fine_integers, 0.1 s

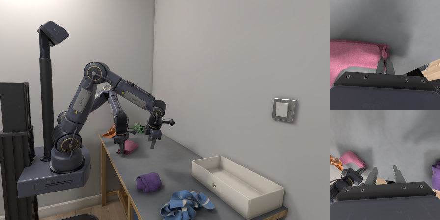R 458 -268 910, 4 47 -88, -8 -88 -47, 44. L 375 7 775, 8 9 -99, -66 -75 -12, 5. Base. Camera 87 -1167 1231, 44 89 -14, 90 -44 4
45786,-26806,91008,-26504,1141,-318,4369,37544,676,77539,-28298,10666,-620,476,0,0,0

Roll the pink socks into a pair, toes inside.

45791,-26819,91004,-26506,1141,-316,4369,37524,622,77284,-28316,10672,-600,0,-12,-19,0
